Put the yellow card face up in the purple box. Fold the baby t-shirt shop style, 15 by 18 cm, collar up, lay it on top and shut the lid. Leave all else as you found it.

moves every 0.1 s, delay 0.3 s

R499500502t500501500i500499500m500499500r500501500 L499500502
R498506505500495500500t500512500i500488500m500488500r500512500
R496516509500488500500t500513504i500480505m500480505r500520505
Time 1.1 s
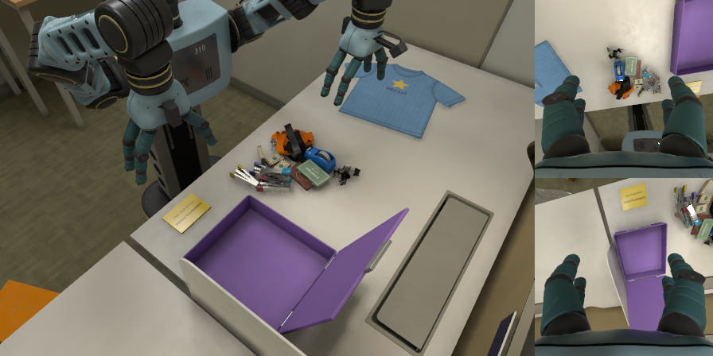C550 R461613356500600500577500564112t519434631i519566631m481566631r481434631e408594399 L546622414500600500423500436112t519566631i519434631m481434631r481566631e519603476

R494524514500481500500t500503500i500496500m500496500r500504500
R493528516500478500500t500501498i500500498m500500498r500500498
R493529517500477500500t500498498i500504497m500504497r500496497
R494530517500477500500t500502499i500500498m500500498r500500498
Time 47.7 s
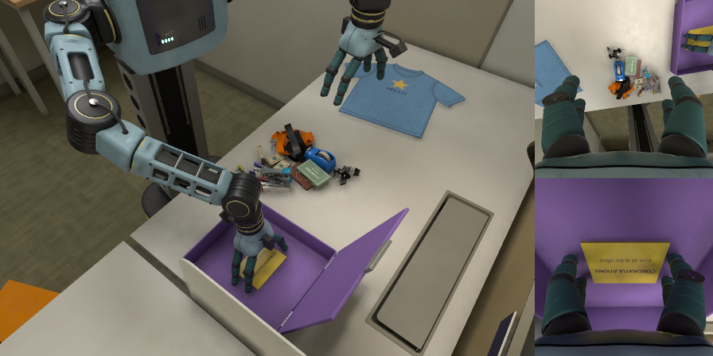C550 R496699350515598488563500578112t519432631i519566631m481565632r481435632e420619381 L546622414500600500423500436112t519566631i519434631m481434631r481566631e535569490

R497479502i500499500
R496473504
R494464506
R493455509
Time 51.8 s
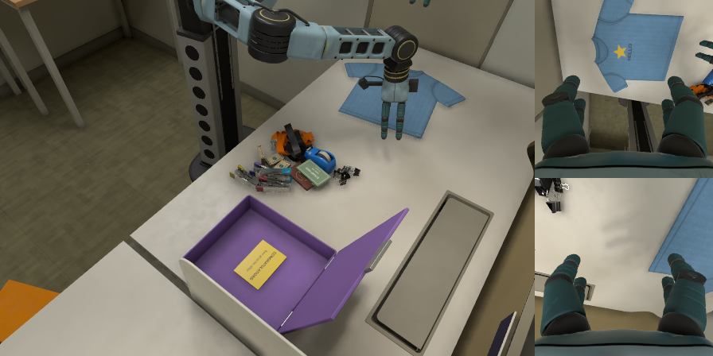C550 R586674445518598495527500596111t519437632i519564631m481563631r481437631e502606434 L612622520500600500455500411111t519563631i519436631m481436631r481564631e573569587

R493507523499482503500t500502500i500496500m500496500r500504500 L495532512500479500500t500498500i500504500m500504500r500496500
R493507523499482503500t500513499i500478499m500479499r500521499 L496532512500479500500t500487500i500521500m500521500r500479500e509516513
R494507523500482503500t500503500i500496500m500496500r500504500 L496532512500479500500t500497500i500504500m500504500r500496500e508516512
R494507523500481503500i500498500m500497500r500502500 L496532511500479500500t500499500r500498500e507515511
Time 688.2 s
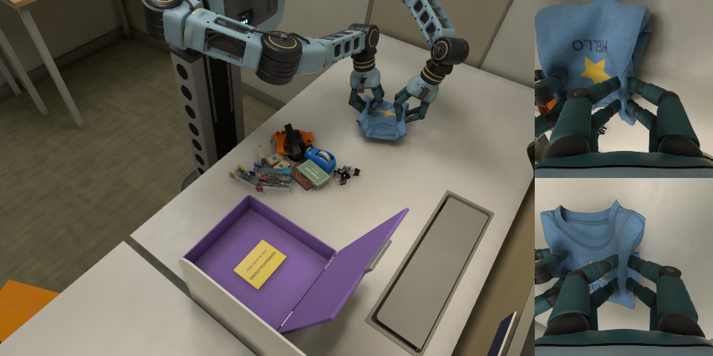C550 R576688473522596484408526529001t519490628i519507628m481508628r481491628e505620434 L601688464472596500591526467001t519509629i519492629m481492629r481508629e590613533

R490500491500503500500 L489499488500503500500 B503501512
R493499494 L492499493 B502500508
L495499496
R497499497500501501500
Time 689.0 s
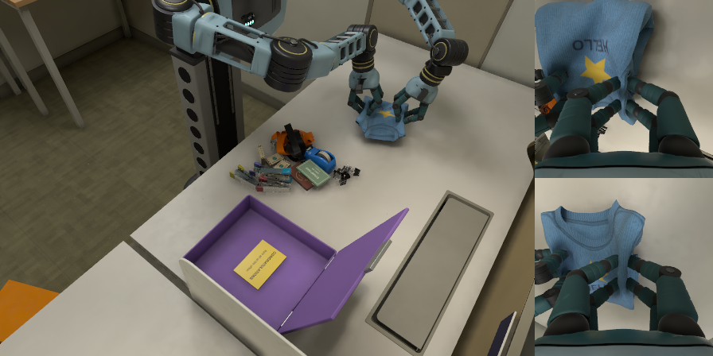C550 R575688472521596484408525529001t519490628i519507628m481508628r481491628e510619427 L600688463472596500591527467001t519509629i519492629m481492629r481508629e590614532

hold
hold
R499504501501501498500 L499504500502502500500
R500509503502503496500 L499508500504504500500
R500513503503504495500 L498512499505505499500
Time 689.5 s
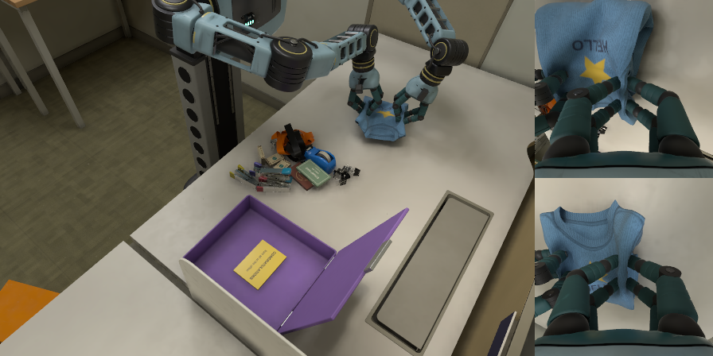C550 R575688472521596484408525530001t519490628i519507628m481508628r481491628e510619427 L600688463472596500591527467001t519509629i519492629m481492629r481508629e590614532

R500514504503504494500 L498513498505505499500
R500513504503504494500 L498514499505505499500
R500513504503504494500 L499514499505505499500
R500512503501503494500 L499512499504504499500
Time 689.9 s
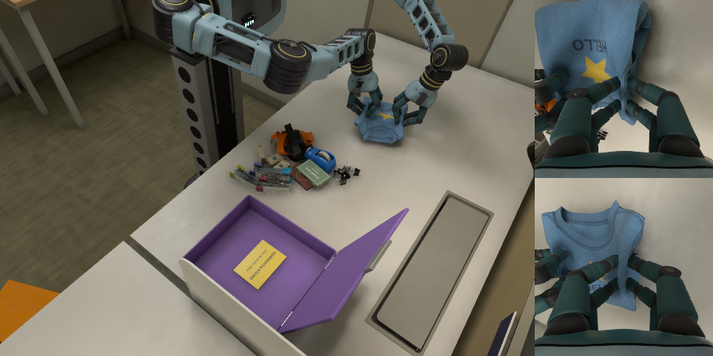C550 R575691472524596485410528533001t519490628i519507628m481508628r481490628e510621427 L600691463472596505589528465001t519509629i519492629m481492629r481508629e589615529

R500511502500502494500 L498511499502503499500
R499510501499502494500 L498509500
R498509501498502494500 L498508500500502500500
R498506501 L499505500
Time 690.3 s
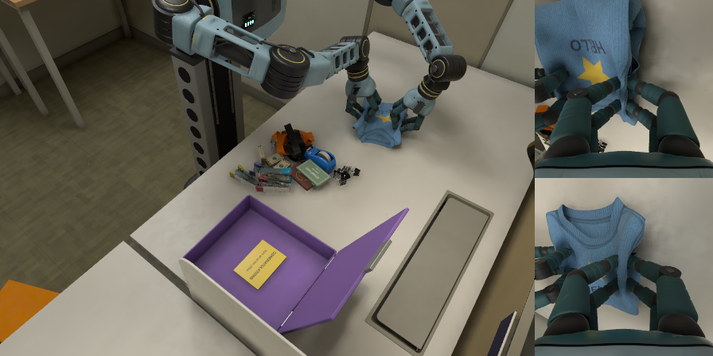C550 R576696474530594486414533538001t518490628i519507628m481508628r481490628e509624427 L601695463473596512587529461001t519509629i519492629m481492629r481508629e587618524

hold
hold
L498500500
hold
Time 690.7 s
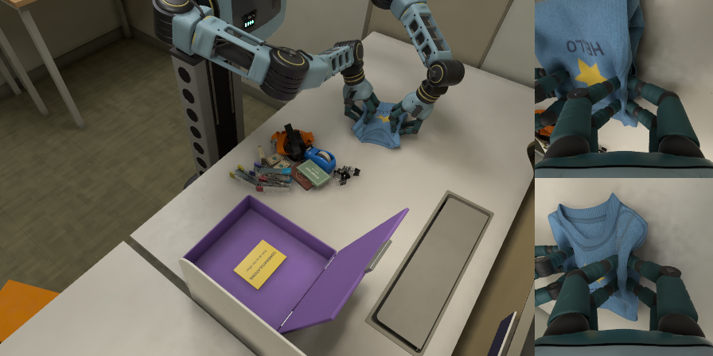C550 R576698474535592484416539539001t518490628i519507628m481508628r481490628e509625427 L600698463473596513587530460001t519509629i519492629m481492629r481508629e586619522

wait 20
L502498499499500497500t500481489i500529480m500530480r500471480
L505497498497500495500t500491495i500517490m500518490r500482490
L506497497497500494500t500504501i500498500m500499500r500502500
L504497498498500495500t500511502i500489502m500489502r500511502
L502498499499500496500t500512502i500487502m500487502r500513502
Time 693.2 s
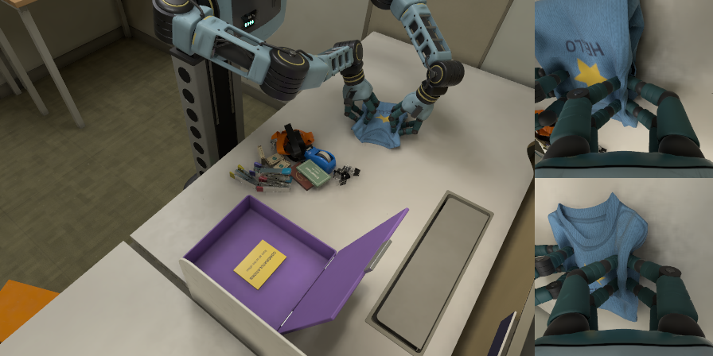C550 R576698474535592484416539539001t518490628i519507628m481508628r481490628e509625427 L601698463474596512587529459001t519509629i519492629m481492629r481508629e586619522

L501498499499500497500t500510502i500487502m500488502r500512502
L501499499t500510501i500488501m500488501r500512501
L502498499499500498500m500492500r500508500
L502498499499500498500t500504500i500495500
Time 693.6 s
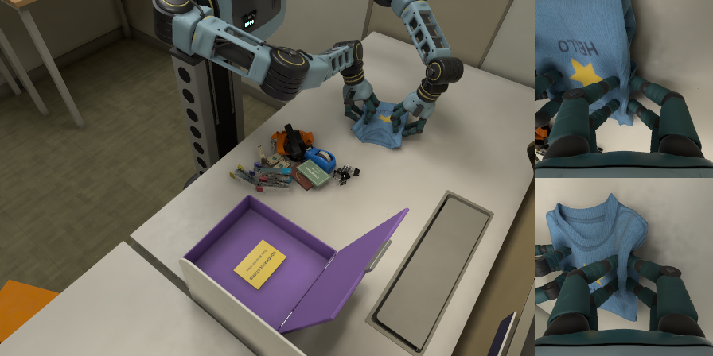C550 R576698474535592484416539539001t518490628i519507628m481508628r481490628e509625427 L603698462480597510588522459018t519518630i519484630m481484630r481516630e587618523

L502498499499500498500i500498500
L501498499499500498500
L501498499499500498500t500506500i500494500m500494500r500506500
L501496499499500498500t500508500i500492500m500492500r500508500
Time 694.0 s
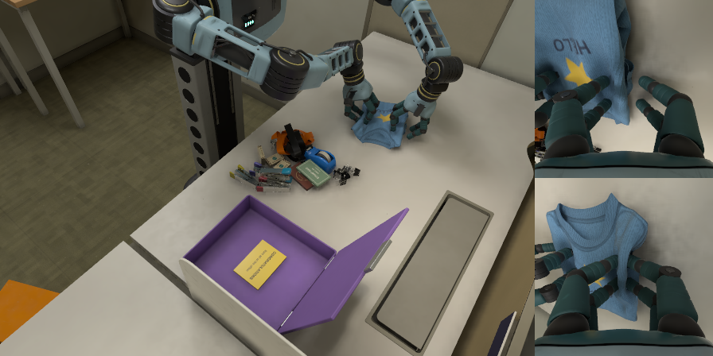C550 R576698474535592484416539539001t518490628i519507628m481508628r481490628e509625427 L604697461482598509589520458038t519527631i519473631m481474631r481526631e587617524

L501495500499500498500
L501494500499500498500
L501494500499500498500
L501494499499500498500
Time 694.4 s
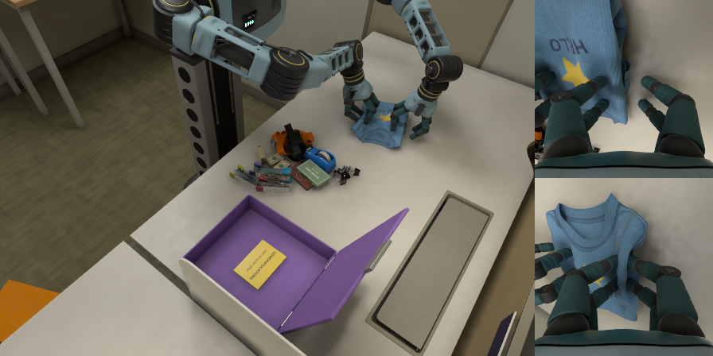C550 R576698474535592484416539539001t518490628i519507628m481508628r481490628e509625427 L605697461484598507589518458047t519532631i519469631m481469631r481531631e587617524

L500494499
hold
L499497500500500499500
hold
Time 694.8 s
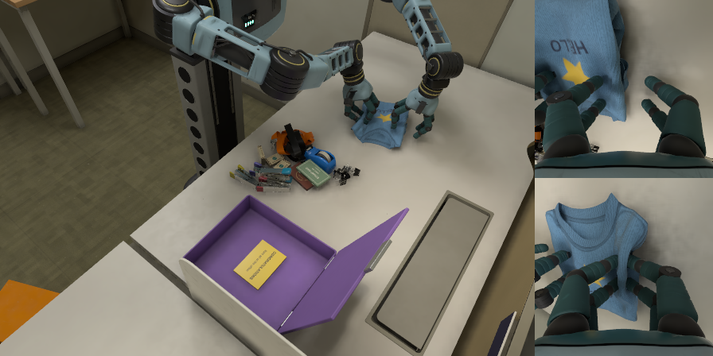C550 R576698474535592484416539539001t518490628i519507628m481508628r481490628e509625427 L606695461486599506590515458053t519535631i519465631m481465631r481535631e588616525

hold
hold
hold
hold
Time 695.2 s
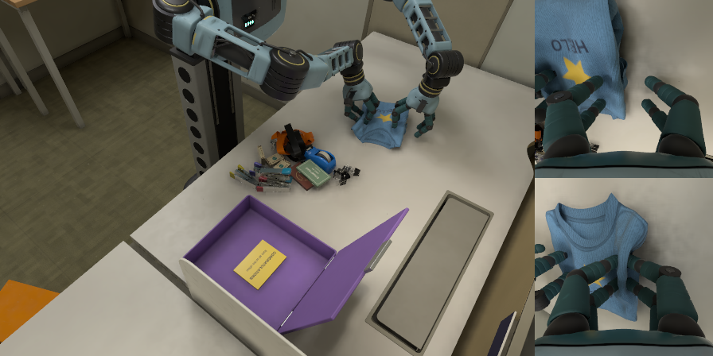C550 R576698474535592484416539539001t518490628i519507628m481508628r481490628e509625427 L606694461487599506590514458054t519535631i519465631m481465631r481535631e588615526

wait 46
L494496506499500499500
L490494511499500498500
L488495515499500497500
L488498514
L491504510
L495507505500500499500
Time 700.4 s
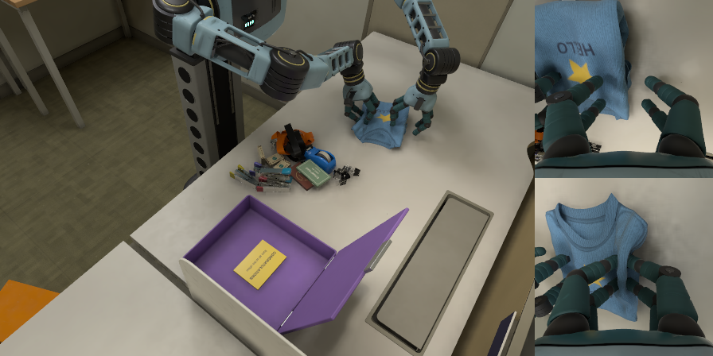C550 R576698474535592484416539539001t518490628i519507628m481508628r481490628e509625427 L604693463489599505590512458054t519535631i519465631m481465631r481535631e589614529

L497509502
L498510500
L498510500
L499509500
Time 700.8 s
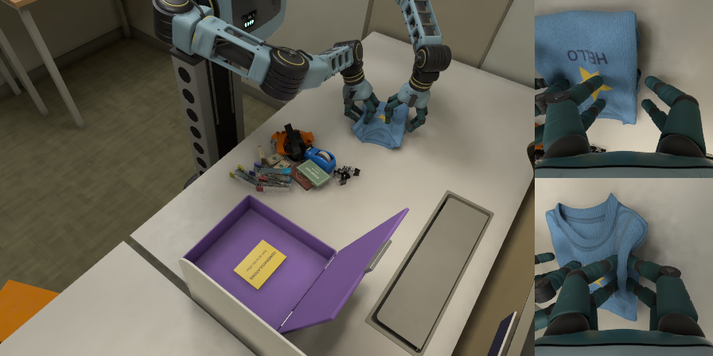C550 R576698474535592484416539539001t518490628i519507628m481508628r481490628e509625427 L602695466491599505590510458054t519535631i519465631m481465631r481535631e590613533

L499506500
hold
hold
hold
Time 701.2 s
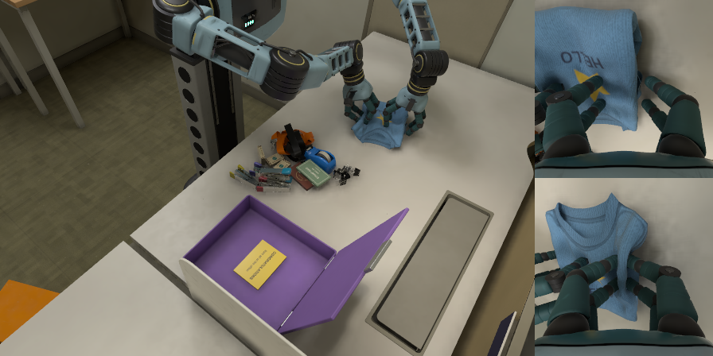C550 R576698474535592484416539539001t518490628i519507628m481508628r481490628e509625427 L602698466491599505590510458054t519535631i519465631m481465631r481535631e590615533

hold
L498501500
L498503500
L498504500
L499503500
L499502500
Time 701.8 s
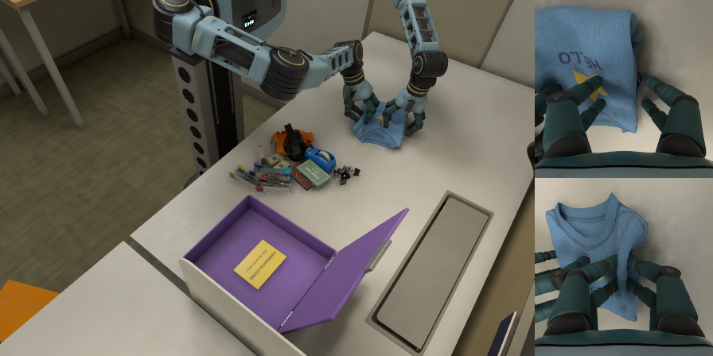C550 R576698474535592484416539539001t518490628i519507627m481508628r481490628e509625427 L602699466491599505590510458054t519535631i519465631m481465631r481535631e590615532

hold
hold
Li500499501
hold
L499502501499500500500
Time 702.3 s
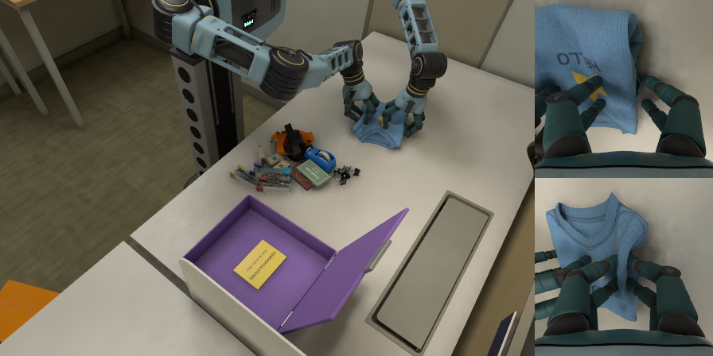C550 R576698474536592484416539539001t518490628i519507627m481508628r481490628e509625427 L602700466491600505590510458054t519535631i519465631m481465631r481535631e589616532

hold
Li500499500
Lt500501500m500499501
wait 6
Lt500502500
Lm500500499
hold
hold
hold
L499502500
Lt500501500
Lm500501500
hold
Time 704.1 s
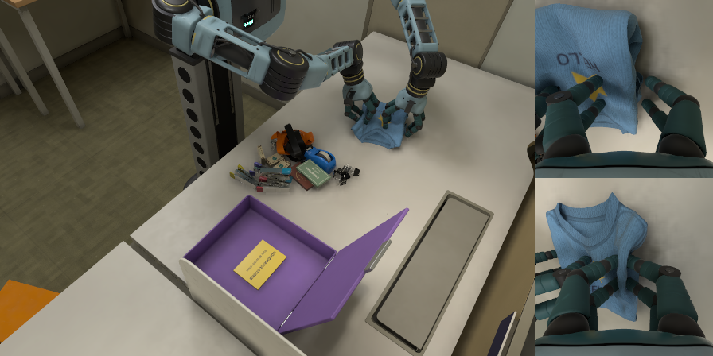C550 R576698474536592484416539539001t518490628i519507627m481508628r481490628e509625427 L602700466491600504590510458054t519535631i519465631m481465631r481535631e589616533

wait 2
Lt500500501i500501500r500499500
L498502501500499500500t500491499i500514498m500514498r500486498
L497502501t500482496i500527493m500527493r500473493
L496501502t500472491i500539485m500539485r500462485
L496501501500500501500t500480494i500529490m500527490r500473490
L497500501t500492500i500513498m500509499r500492499
L497501501500500501500t500500503i500502502m500504501r500498502
L497501501500500501500t500503503i500497503m500500502r500502503
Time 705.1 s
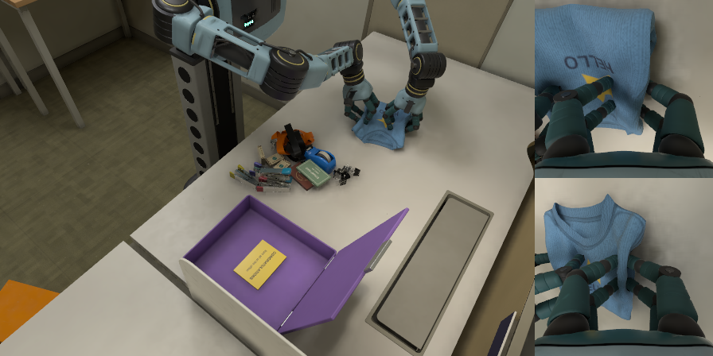C550 R576698474536592484417539539001t518490628i519507627m481508628r481490628e509625427 L601700466491599504590510458017t519518627i519484627m481487626r481512626e590616533

L496501501501500501500t500507502i500490503m500493502r500509503
L496501501501500501500t500510502i500486504m500488503r500513503
L496501501501500501500t500507502m500489503
L497501502500500502500i500488504m500491503
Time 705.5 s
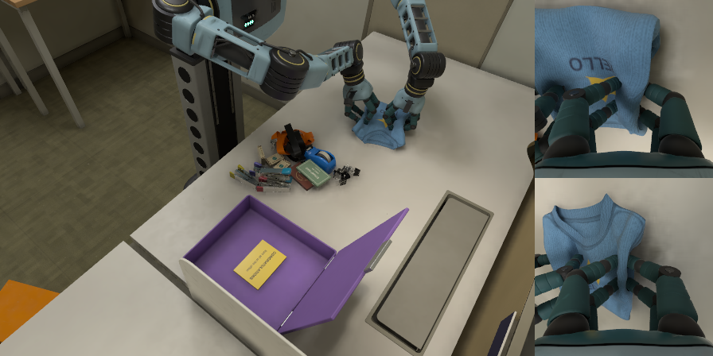C550 R576698474536592484417539539001t518490628i519507627m481508628r481490628e509625427 L600700467490599505590511459008t519515629i519490627m481488628r481511628e590616533

L497502502500500502500i500494503m500498501r500501501
L496502502501500502500t500493498i500510498m500512497r500487497
L496502502501500502500t500485495i500525491m500526490r500475491
Lt500479491i500532484m500532484r500468484
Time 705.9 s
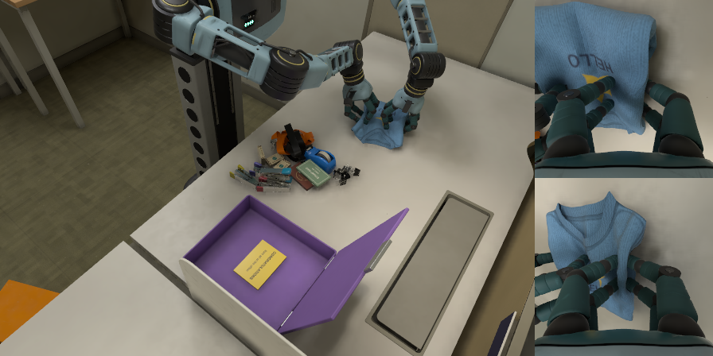C550 R576698474536592484416539539001t518490628i519507627m481508628r481490628e509625427 L599700467488599506590513459026t519522631i519480630m481477631r481523631e590616533

Lt500487496i500520491m500519492r500481492
Lt500495499i500511496m500511496r500490496
Lt500498501i500506499m500506499r500494499
Lt500499501i500504500m500504500r500496500
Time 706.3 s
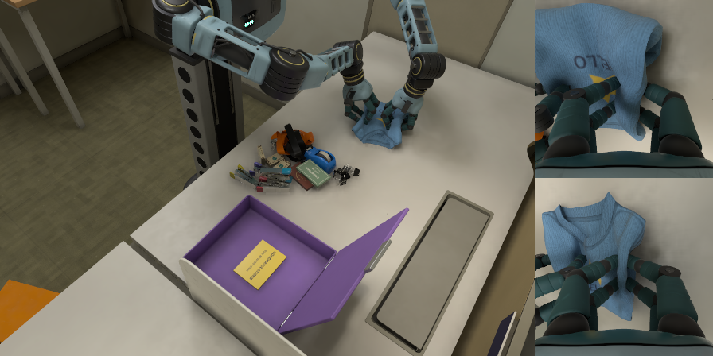C550 R576698474536592484416539539001t518490628i519507627m481508628r481490628e509625427 L598700467486599507590515459007t518513628i519490628m481489628r481510627e589616533

Lt500500501i500502500m500502500r500498500
Li500501500m500501500r500499500
Li500501500r500499500
Lt500500501i500500501m500500501r500500501
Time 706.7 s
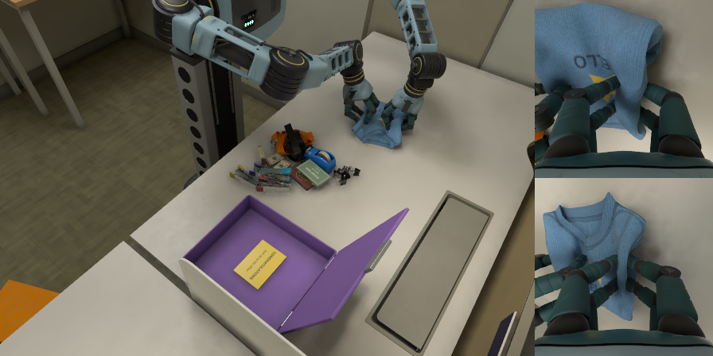C550 R576698474536592484416539539001t518490628i519507627m481508628r481490628e509625427 L598700467486599507590516459008t518513629i519489629m481488629r481511629e589616533

Lt500501501i500499501r500501501
hold
Lr500499500
Lr500499500
L498501500501500502500m500499500
L498500500502500504500i500498501r500501500
L498501499503500506500t500497499i500504499m500506498r500494498
L498501500503500506500t500487494i500519491m500521490r500479490
L497502500502500505500t500478489i500531481m500532480r500468480
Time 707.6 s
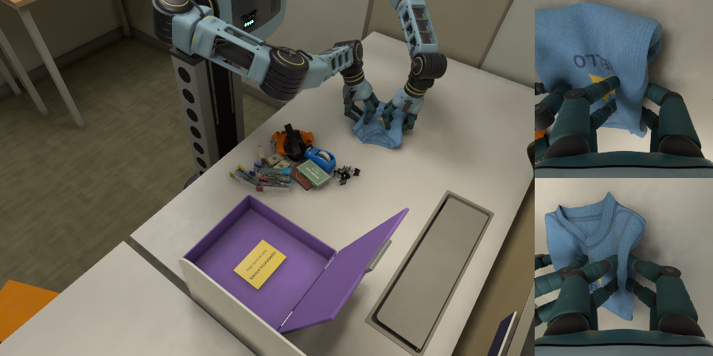C550 R576698474536592484416539539001t518490628i519507627m481508628r481490628e509625427 L598700467485599507590517459012t518515631i519487630m481487631r481514631e589616533

L498501501501500504500t500478488i500533478m500534477r500466477
L498501500501500503500r500467478
L498501500
hold
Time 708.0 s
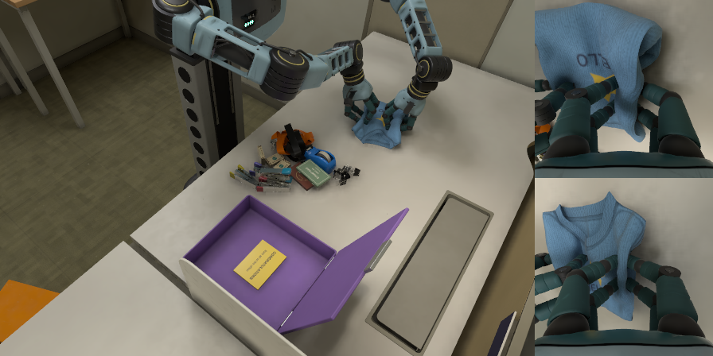C550 R576698474536592484416539539001t518490628i519507627m481508628r481490628e509625427 L598700467478597510588524460005t519511629i519489629m481490630r481510629e589618530

hold
hold
L498502500
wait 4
L499497500501500502500
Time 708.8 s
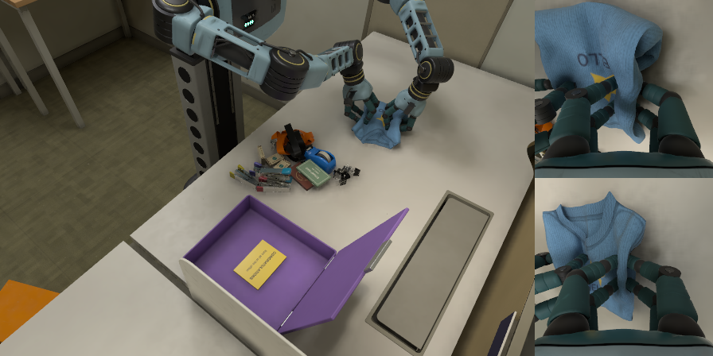C550 R576698474536592484416539539001t518490628i519507627m481508628r481490628e509625427 L598700467476597511588526460005t519510628i519489629m481490630r481510629e588618529

L499495500501500504500
L500493500502500506500
L500492500503500507500
L500492500504500508500
L499492500504500509500
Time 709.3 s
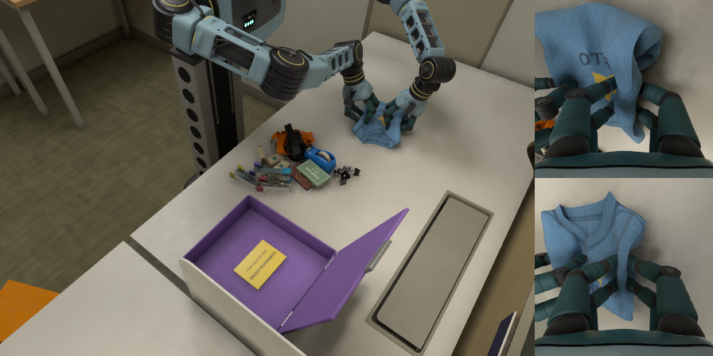C550 R576698474535592484416539539001t518490628i519507627m481508628r481490628e509625427 L598699467474596512587529460005t519510628i519489629m481490630r481510629e588619528

L499492500504501510500
L499492500505501510500t500481490
L499493500505500511500
L499493500505500510500
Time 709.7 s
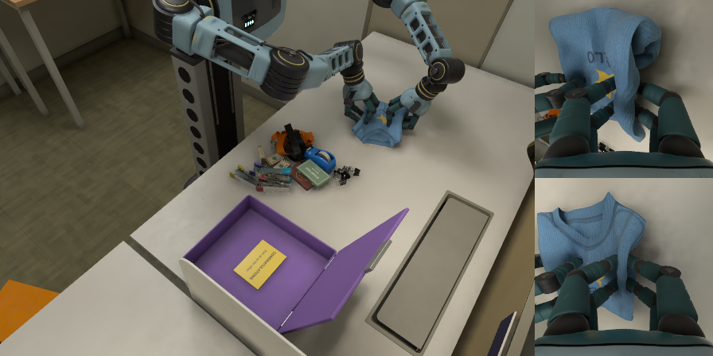C550 R576698474536592484416539539001t518490628i519507627m481508628r481490628e509625427 L598697468464592516584539461005t519510628i519489629m481490630r481510629e587620525

L499494500503500507500
hold
L498498500
hold
